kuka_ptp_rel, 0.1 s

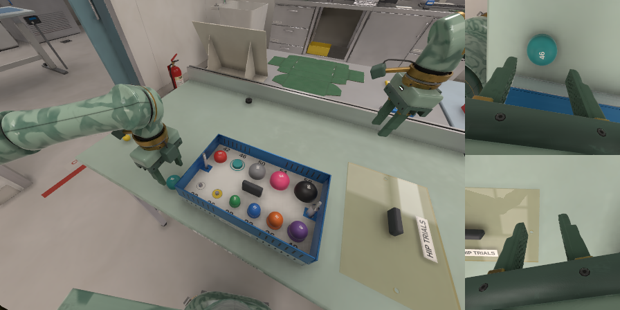R joints 124 44 -114 74 -106 104 -93, 602 -341 161, 0 -1 -100, 100 -7 0, 40. L joints 87 55 -76 124 121 -116 -2, 434 224 69, 0 -1 -100, 95 -31 1, 62. Torso joints 228. Base. Camera 192 12 457, 64 9 -76, 14 -99 0

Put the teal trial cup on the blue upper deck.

R: PTP_REL {A1 -0.03, A2 -0.06, A3 0.00, A4 -0.07, A5 0.01, A6 0.00, A7 -0.01}
L: PTP_REL {A1 -0.28, A2 0.17, A3 0.02, A4 -0.15, A5 -0.35, A6 0.26, A7 -0.47}
